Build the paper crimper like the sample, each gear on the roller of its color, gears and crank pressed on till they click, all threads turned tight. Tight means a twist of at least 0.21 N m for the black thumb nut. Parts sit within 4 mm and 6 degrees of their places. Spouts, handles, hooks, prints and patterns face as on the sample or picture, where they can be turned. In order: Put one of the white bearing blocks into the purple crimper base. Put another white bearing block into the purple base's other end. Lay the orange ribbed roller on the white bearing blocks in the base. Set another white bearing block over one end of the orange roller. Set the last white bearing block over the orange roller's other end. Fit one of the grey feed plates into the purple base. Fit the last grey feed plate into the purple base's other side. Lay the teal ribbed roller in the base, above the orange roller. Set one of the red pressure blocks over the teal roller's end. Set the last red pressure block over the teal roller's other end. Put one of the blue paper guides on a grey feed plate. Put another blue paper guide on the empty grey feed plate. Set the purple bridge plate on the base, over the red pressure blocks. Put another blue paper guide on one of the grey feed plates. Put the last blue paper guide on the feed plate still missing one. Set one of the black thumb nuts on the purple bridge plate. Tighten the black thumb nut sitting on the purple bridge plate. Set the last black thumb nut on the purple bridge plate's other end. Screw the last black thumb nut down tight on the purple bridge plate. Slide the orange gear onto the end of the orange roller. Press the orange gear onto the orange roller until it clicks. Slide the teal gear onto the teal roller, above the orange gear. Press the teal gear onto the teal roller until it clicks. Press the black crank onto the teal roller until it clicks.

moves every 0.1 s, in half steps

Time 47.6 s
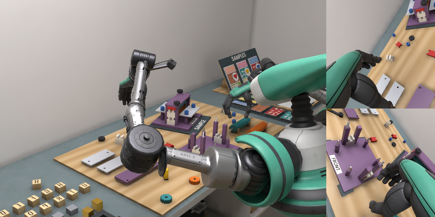C521 R577652628503600492400503509047t515516624i521578625m504578625r487579622l472581609e672642620 L479628577500600500537500407096t515512623i521394624m504394625r487393622l472396602e489617479

R557526547506538501500
R557530547506540501500
R557532547506540499500
R557532547506540499500
R554532546506538499500
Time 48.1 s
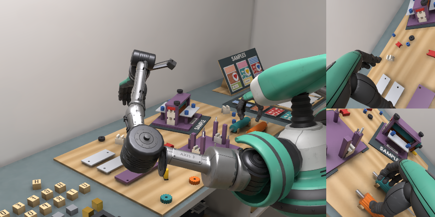C521 R592660640501600497410502543047t515516624i521578625m504578625r487579622l472581609e689640612 L479628577500600500537500407096t515512623i521394624m504394625r487393622l472396602e489617479

R552530542504536499500
R547526537504532499500
R535518530504526501500
R522512520504518499500
R512506510502508500500
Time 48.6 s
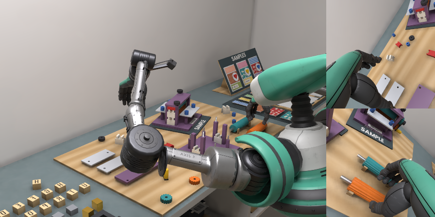C521 R601665648500600500422500563047t515516624i521578625m504578625r487579622l472581609e698637605 L479628577500600500537500407096t515512623i521394624m504394625r487393622l472396602e489617479

hold
R500500500
hold
R500502500
R500510500
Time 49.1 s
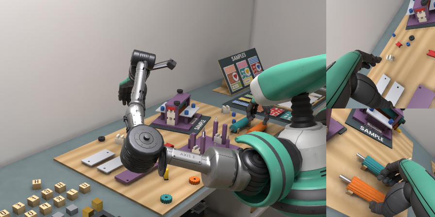C521 R601666648500600500422500563047t515516624i521578625m504578625r487579622l472581609e698637605 L479628577500600500537500407096t515512623i521394624m504394625r487393622l472396602e489617479

R500520498
R500532498
R500540498t500503500i500497500m500497500r500497500l500498500
R500538500t500506500i500495500m500495500r500495500l500496500
R500528500i500495500m500495500r500495500
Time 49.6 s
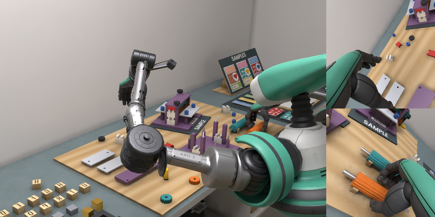C521 R601675648500600500422500563040t515519624i521574625m504575625r487575622l472578609e699637604 L479628577500600500537500407096t515512623i521394624m504394625r487393622l472396602e489617479

R502516500t500504500i500495500m500495500r500495500l500496500
Rt500504500i500495500m500495500r500495500l500496500
R500500500t500504500i500495500m500495500r500495500l500496500
Rt500504500i500495500m500495500r500495500l500496500
Rt499500500i500499500m500499500r500494500l500495500
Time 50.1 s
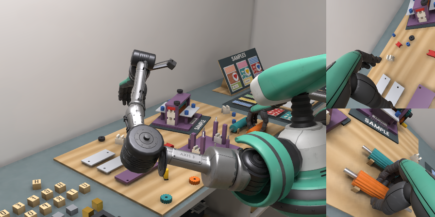C521 R601676648500600500422500563031t515523625i521568626m504568626r487568622l472572609e699637604 L479628577500600500537500407096t515512623i521394624m504394625r487393622l472396602e489617479

Rt501511498i500495499m500498499r500498500l500493500
R502496500t502522494i499490497m500495498r500497499
R502484500t503529490i499486496m500493497r501495498
R500466500m500492497
R497440496t502527491i500484495m500490497l501498500
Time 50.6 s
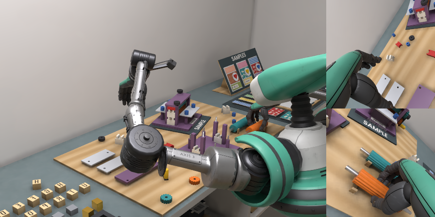C521 R601672648500600500422500563027t517526624i521569626m504568625r488567622l472566609e699637604 L479628577500600500537500407096t515512623i521394624m504394625r487393622l472396602e489617479

R492422491i500483495r500496499
R471420477500502500500e465502530
R447432460
R427444446
R420450437
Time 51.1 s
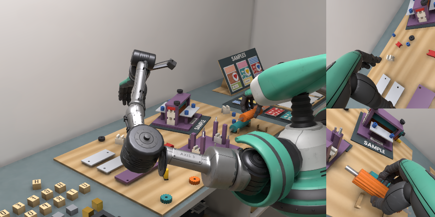C521 R590655639500600500423500564027t517526624i521568625m504568625r487567622l473564609e689638612 L479628577500600500537500407096t515512623i521394624m504394625r487393622l472396602e489617479

R415454436
R413458434
R412464432t499527491e393490536
R412466430e395482528
R412470430
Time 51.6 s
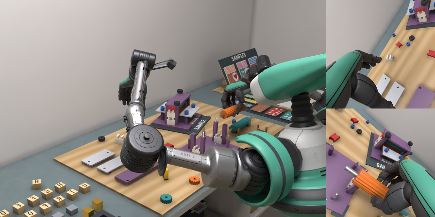C521 R567645622501600500423501564027t516525624i521568625m504568625r487567622l473564609e663638623 L479627577500600500537500407096t515512623i521394624m504394625r487393622l472396602e489616479

R412476430
R413482434
R420488439
R436512448498500502500
R455534462
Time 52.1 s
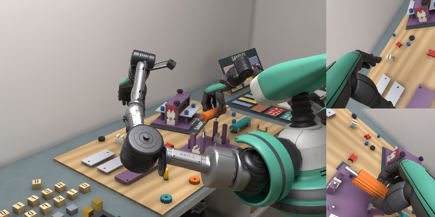C521 R548644608501600500423501564027t516525624i521568625m504568625r487567622l473564609e637634624 L479628577500600500537500407096t515512623i521394624m504394625r487393622l472396602e489617479

R478544482
R493538493e502512500
R500522500
hold
R502498500
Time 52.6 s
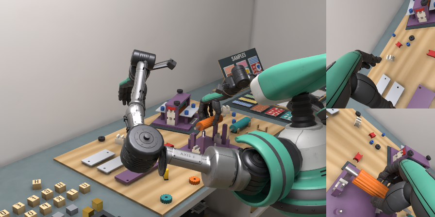C521 R546651606500600500423500564027t516525624i521568625m504568625r487567622l473564609e636637624 L479628577500600500537500407096t515512623i521394624m504394625r487393622l472396602e489617479

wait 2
R502502500502498498500
R502510498504494497500t498527491
R502522498504492497500
R504536497502494500500
R504544499
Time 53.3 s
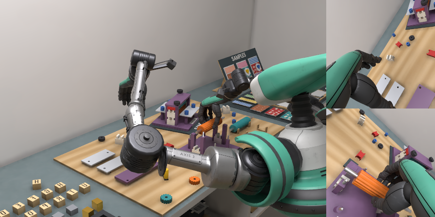C521 R546655606502600502420500560027t515525624i521568625m504568626r487568622l473564609e638639624 L479628577500600500537500407096t515512623i521394624m504394625r487393622l472396602e489617479

R502544500
R500536500
R500528498
R500516498
hold
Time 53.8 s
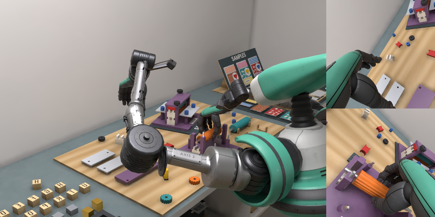C521 R546664606502600502420500560027t515525624i521568625m504568626r487568622l473564609e640644623 L479628577500600500537500407096t515512623i521394624m504394625r487393622l472396602e489617479

R502498500
hold
hold
R500502500500502498500
R500506500500506498500
R500510500
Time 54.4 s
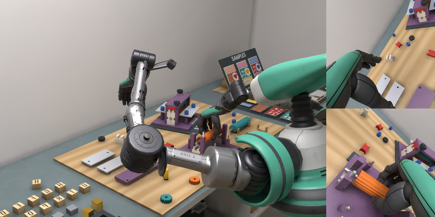C521 R546665606502600501422501562027t515525624i521568625m504568626r487568622l473564609e639644623 L479628577500600500537500407096t515512623i521394624m504394625r487393622l472396602e489617479

R500510500
R500510500t501527491
R500510498
R500512498
R502512500l500499499
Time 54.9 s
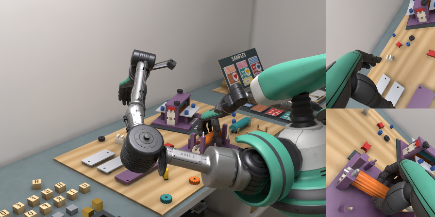C521 R546668606503600502422501562027t515525624i521568625m504568625r487568622l473564609e639645623 L479628577500600500537500407096t515512623i521394624m504394625r487393622l472396602e489617479

R502512500
R502512500
R500498500500500500500
Rm501492497l499500500
hold
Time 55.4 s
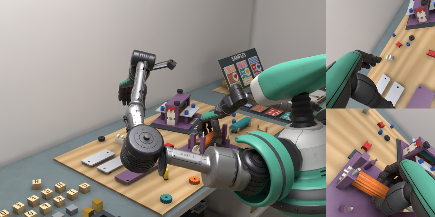C521 R546669606503600502422501562027t515525624i521568625m504567625r487568622l473565609e639646623 L479628577500600500537500407096t515512623i521394624m504394625r487393622l472396602e489617479

R502500500
hold
hold
R502492500
R502486500
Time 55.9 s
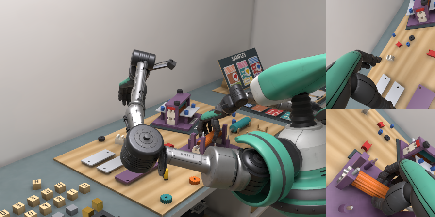C521 R546668606503600502422501562027t515525624i521568625m505568625r487568622l473565609e639646623 L479628577500600500537500407096t515512623i521394624m504394625r487393622l472396602e489617479

R502482500
R500482500
hold
R500494500
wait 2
R500500500498500502500
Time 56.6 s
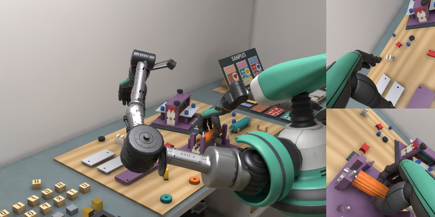C521 R546665606503600502422501562027t515525624i521568625m505568625r487568622l472565609e639644623 L479628577500600500537500407096t515512623i521394624m504394625r487393622l472396602e489617479

R500500500493500506500
R500502500491500508500
R500504502491500508500
R500508502495500505500
R502510500
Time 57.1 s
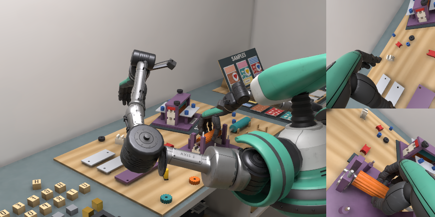C521 R546667606497600496422500562027t515525624i521568625m505568625r487568622l472565609e642647623 L479628577500600500537500407096t515512623i521394624m504394625r487393622l472396602e489617479

R500510498
R500510500
R500510500
R502510500
R502510500
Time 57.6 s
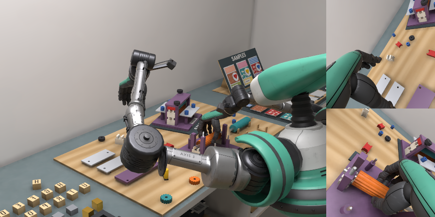C521 R546670606497600496422500562027t515525624i521568625m505568625r487568622l472565609e643648623 L479628577500600500537500407096t515512623i521394624m504394625r487393622l472396602e489617479

R500510500
R500508500
hold
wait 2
R500500500t500514496i499492498m500496499r500497499
Rt500499500i500499500m500499500r500499500
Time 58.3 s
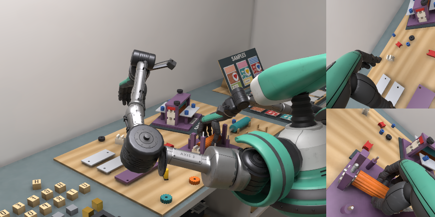C521 R546672606497600496422500562028t515524624i521568625m505568625r487568622l472565609e643649623 L479628577500600500537500407096t515512623i521394624m504394625r487393622l472396602e489617479

Ri500501500m500501500r500501500l500501500
Rt500499500i500502500m500502500r500502500l500502500
Rt500499500i500503500m500503500r500503500l500503500
Rt500498500i500503500m500503500r500504500l500504500
Rt500493500i500507500m500507500r500508500l500512500
R500500498t500495500i500505500m500505500r500506500
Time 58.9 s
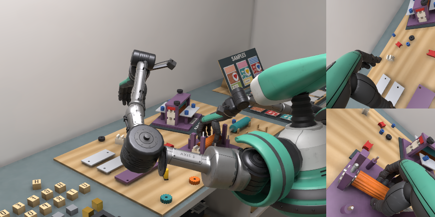C521 R546672606497600496422500562038t515520624i521573626m505573625r487573622l472571609e643649623 L479628577500600500537500407096t515512623i521394624m504394625r487393622l472396602e489617479

Rt500497500l500508500
hold
R502498500m499501500
R502486500
R502470502t500504500i500497500m500497500r500497500l500497500
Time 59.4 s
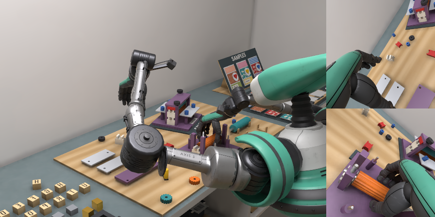C521 R546670606497600496422500562044t515517624i521576626m504576625r487577622l473579609e643649623 L479628577500600500537500407096t515512623i521394624m504394625r487393622l472396602e489617479

R501446504t500508499i500496499m500498499
R504428509500502500500t500502500i500498500m500498500e489464504
R510424531500506500500t500506499i500496500m500498500e499460506
R518430558500510498500t501514497i499492499m500496499e511464506
R522440579500514498500t500499500i500501500m500499500
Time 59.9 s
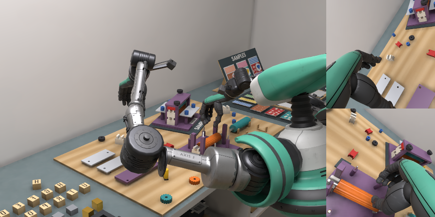C521 R549653614498600496425501566025t516530623i521568625m504571624r487574622l473576609e643641624 L479628577500600500537500407096t515512623i521394624m504394625r487393622l472396602e489617479

R527448590502516500500i500503500
R528462596502516500500
R531474600502518498500
R529492602502518498500
R530506604502518500500
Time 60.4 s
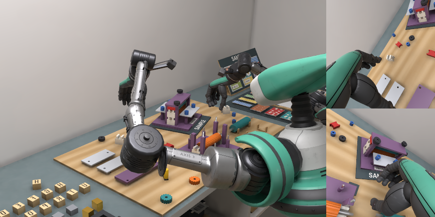C521 R556647639498600497435501576036t515521624i521572625m504573625r487574622l473576609e648638625 L479628577500600500537500407096t515512623i521394624m504394625r487393622l472396602e489617479

R529520602502516500500
R531526600502516500500e524502499
R530532598502516498500
R531530600502516498500
R529532598502516500500
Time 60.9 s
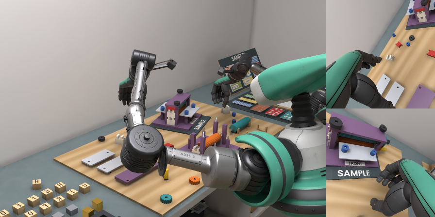C521 R564653665499600497447502585036t515521624i521572625m504573625r487574622l473576609e653639624 L479628577500600500537500407096t515512623i521394624m504394625r487393622l472396602e489617479

R527532599502518500500
R529532600502518500500
R529530598502516500500
R529530598504516499500
R528530596504516499500
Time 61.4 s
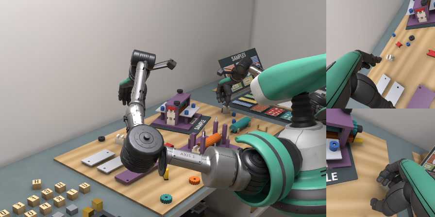C521 R571661691499600498460501592036t515521624i521572625m504573625r487574622l473576609e650640624 L479628577500600500537500407096t515512623i521394624m504394625r487393622l472396602e489617479

R525528591502516500500e467490501
R522524579502514500500
R516516560502510500500
R510512539502506500500
R504504520
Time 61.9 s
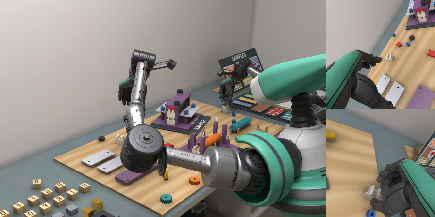C521 R576667707499600498468501595036t515521624i521572625m504573625r487574622l473576609e642638624 L479628577500600500537500407096t515512623i521394624m504394625r487393622l472396602e489617479

hold
hold
hold
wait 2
R498498498
hold
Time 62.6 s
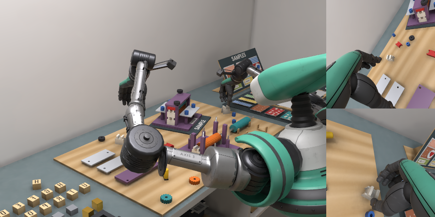C521 R576667707499600499468501595036t515521624i521572625m504573625r487574622l473576609e642638624 L479628577500600500537500407096t515512623i521394624m504394625r487393622l472396602e489617479

hold
hold
R500508500
R500520500502500500500
R500532502
R500538502t500502500i500498500m500498500r500496500l500496500
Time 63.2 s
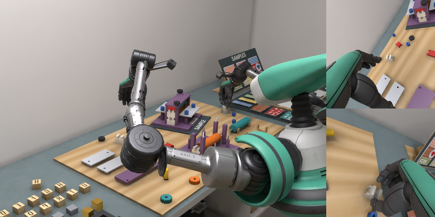C521 R576670707500600500468500595036t515521624i521572625m504573625r487574622l473576609e642640624 L479628577500600500537500407096t515512623i521394624m504394625r487393622l472396602e489617479

R502536500t500508500i500492500m500492500r500491500l500491500
R502526500t500501500i500499500m500500501r500494500l500494500
R502512500t501508499i500497500m500499500r500495500l500495500
Rt500502500i500497500m500496500r500496500l500497500
Rt500503500l500496500
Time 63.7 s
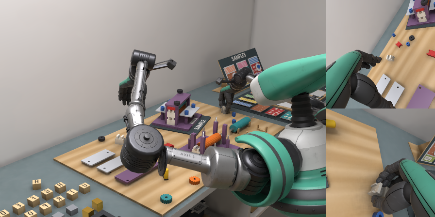C521 R576676707500600500469500595024t515528624i521567625m504568625r487565622l473567609e643643624 L479628577500600500537500407096t515512623i521394624m504394625r487393622l472396602e489617479

Rt500502501i500495500m500495500
R500500500t500503501m500497500
Rt500503499i500499499m500499499r500497500l500497500
Rt501511496i500495498m500497498r500496500l500496500
Rt502518493i499491497m500495498
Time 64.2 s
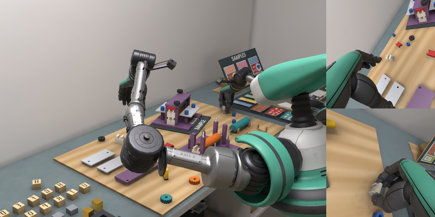C521 R576676707500600500469500595020t515529624i521564625m504564625r487561622l473563609e643643624 L479628577500600500537500407096t515512623i521394624m504394625r487393622l472396602e489617479

R500496500t501519493i499490497m500494498
R500484500t501518494i499489497
R500468498i500488497m501493498r501498499
R498448488500504500500
R495434475500508500500
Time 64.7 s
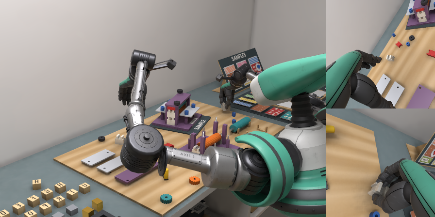C521 R576670706500600500469500595018t516531623i521564625m504564625r487560622l473561609e642641624 L479628577500600500537500407096t515512623i521394624m504394625r487393622l472396602e489617479

R489436449500516500500
R486450423500526500500e521484504
R481462406500532498500
R479464398500534498500
R478466394498536500500
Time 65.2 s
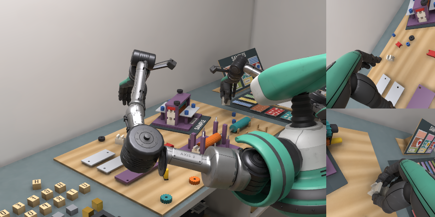C521 R572658688500600501491499600018t516531623i521564625m505564625r488560622l473561609e646637625 L479628577500600500537500407096t515512623i521394624m504394625r487393622l472396602e489617479

R478466394498536500500
R478466394498536500500
R476464395500536498500e467476497
R476464393498534498500e468444494
R476464393498534498500e477398488
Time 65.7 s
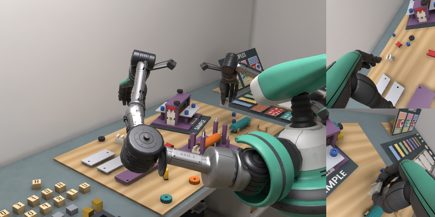C521 R566650661500600501522499598018t516531623i521564625m505564625r488560622l473561609e640632624 L479628577500600500537500407096t515512623i521394624m504394625r487393622l472396602e489617479

R478464392498534498500e477368476
R480466394498536498500e470368463 Le500500502
R479464396498536500500e463376450
R481466398498536498500e455392442
R482472406498534498500e455414442
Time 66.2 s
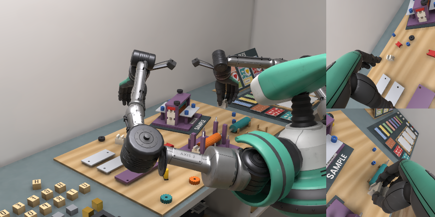C521 R561641635500600501551499586018t516531623i521564625m505564625r488560622l473561609e632601615 L479628577500600500537500407096t515512623i521394624m504394625r487393622l472396602e489617479

R485484415498530498500e460434445
R488516441498520500500e471456459
R494546469498510500500t500517494e482474473
R498552488498504500500e490484484
R501542496e494494493
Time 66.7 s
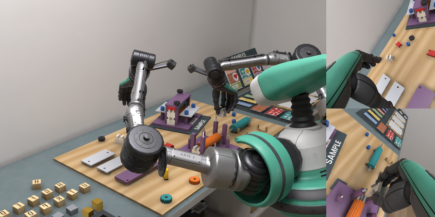C521 R558646622501600500564499577018t516531623i521564625m505564625r488560622l473561609e626591605 L479628577500600500537500407096t515512623i521394624m504394625r487393622l472396602e489617479

R502520500
R502508500
hold
hold
R500500500502498500500
R500502498506496499500
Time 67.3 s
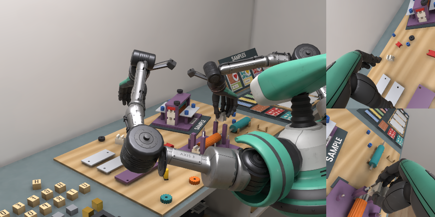C521 R558649622501600501563499578018t516531623i521564625m505563625r488560622l473561609e626591605 L479628577500600500537500407096t515512623i521394624m504394625r487393622l472396602e489617479

R500506498507494496500
R500508498507496496500
R500510498
R500510500
R500510500
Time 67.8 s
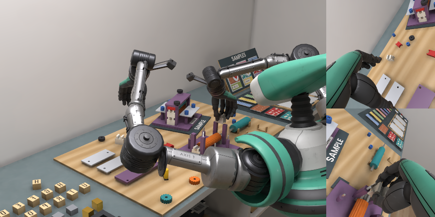C521 R558652622503600505561494579018t516531623i521564625m505563625r488560622l473561609e624591605 L479628577500600500537500407096t515512623i521394624m504394625r487393622l472396602e489617479

R502510500
R502510500
R500510502
R500508500
hold
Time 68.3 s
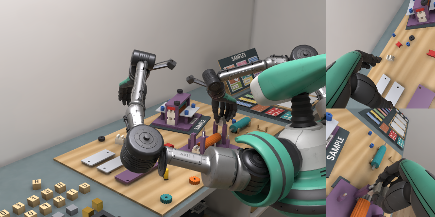C521 R558654622503600505561494579018t516531623i521564625m505563625r488560622l473561609e624592606 L479628577500600500537500407096t515512623i521394624m504394625r487393622l472396602e489617479

hold
hold
R502512500
R502524500500498502500
R502538500
R500542500t499513496i500492497m500495498
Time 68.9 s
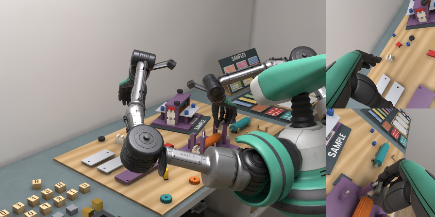C521 R558660622502600505561495579018t516531623i521564625m505563625r488560622l473561609e624594607 L479628577500600500537500407096t515512623i521394624m504394625r487393622l472396602e489617479

R500536500t500504499i500497499m500498499r500499500
R500526500t500499500i500501500m500501500r500501500l500501500
R502512500t500499500i500502500m500502500r500502500l500502500
R502504500t500499500i500502500m500502500r500503500l500503500
Rt500498500i500502500m500502500r500503500l500503500
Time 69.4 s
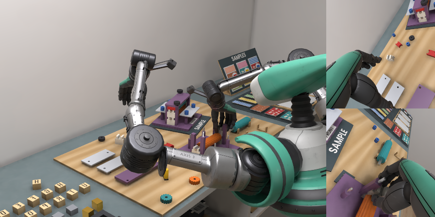C521 R558664622502600505561495579022t516529624i521566625m504566625r487563622l473563609e623596608 L479627577500600500537500407096t515512623i521394624m504394625r487393622l472396602e489617479

Rt500496500i500504500m500504500r500504500l500504500
Rt500495500
Rt500495500 Lt500499500i500501500m500502500r500502500l500501501
R500490500t500495500e501490494 L497506507500504500500t500493501i500507501m500507500r500507500l500505503
R500472500 L493516518500508502500t500489501i500512501m500512500r500512500l500508504
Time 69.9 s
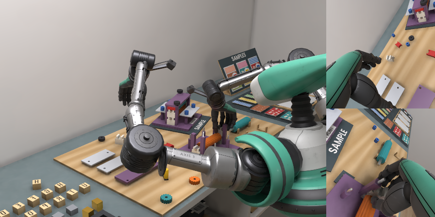C521 R558663623502600505561495579030t516524623i522570625m504569625r487566622l473567609e623595608 L479628578500600500535500406094t515508624i521399625m504398625r488398622l472399604e489617479

R500444500t499499501r500502500l500503500 L488526529501512504500t500485501i500514501m500512500r500512500l500508504
R500422500r500505500l500505500 L485534536499516504500t500487500i500512500m500512500r500512500l501508504
R505412505500492500500 L486536540499518504500t500488500i500511500m500512500r500512500l501507503
R511416512500482500500e534470489 L484538540501518506500t500487500i500511500m500512500r500512500l501510502
R517440521500472500500e547478499 L484536540501518506500t500487500i500512500m500512500r500512500l500512501
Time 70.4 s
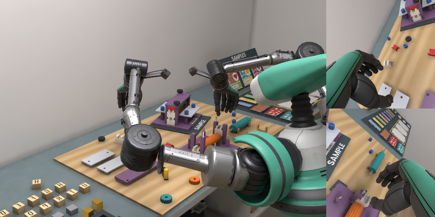C521 R560644624501600505554495584031t515524624i522570625m504569625r487571622l473572609e628589605 L475637588496600500521501402053t515487624i521419626m504418625r488418622l473414610e488619485

R522466526500464498500e555488507 L484536540501520506500t500497500i500504500m500505500r500506500
R525480530498460498500 L484536540501520506500t501482497i500509499m500505499r500506500l499507500
R525484530498460498500 L484538540501518506500t500499500i500504500m500503500r500503500l500501500
R525484530500460500500 L484536540501518504500t500498500m500505500r500504500l500504500
R524484528500460500500 L484536540499518504500t501487497i500509498m500505499
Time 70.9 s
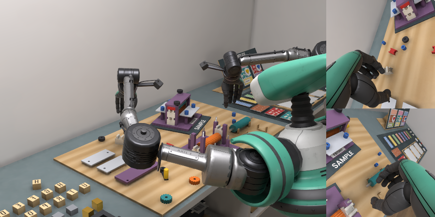C521 R566639631501600504522495597031t515524624i522570625m504569625r487571622l473572609e643589608 L470647598492600501504501400036t515478624i521428625m504426625r488426622l473423609e488622493

R525484530498460500500 L484536540499518506500t500501500i500499500m500501500l500499500
R525482530498460500500e563530520 L484536540501518506500i500498500m500500501l500501500e506508538
R525482530500460500500e561534520 L484538540501520506500t499509502m500499501e506508538
R525484530500460500500 L484536540501518506500
R525484530500460498500 L484538540501518506500
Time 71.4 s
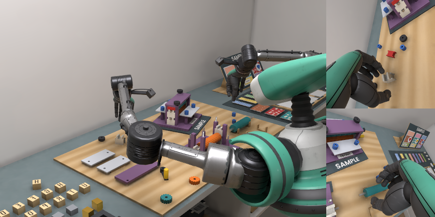C521 R572635639500600503486497599031t515524624i522570625m504569625r487571622l473572609e659595612 L466656609487599502488501401037t515479624i521427625m504427625r488427622l472425609e489625504

R525484530498460498500 L483538538501518506500
R525484530498460498500 L483536538499520504500
R525484530498460500500 L484534540499518504500
R525484530500460500500 L487532535501516504500
R526484529500460500500 L489526527501512504500
